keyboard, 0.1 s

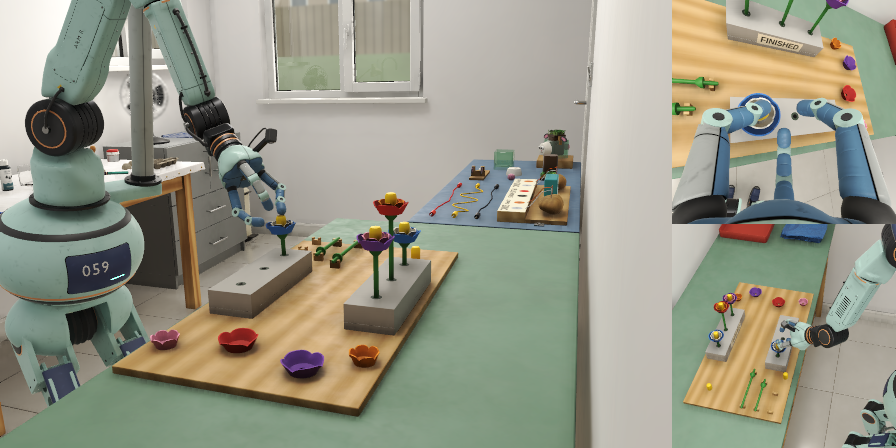R -133 261 1147, 52 64 -56, -74 0 -68, 35, tips 0 -26 147, 22 13 146, -22 13 146. Base. Camera 406, -1 25 97, 100 3 0

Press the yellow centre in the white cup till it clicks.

> f2
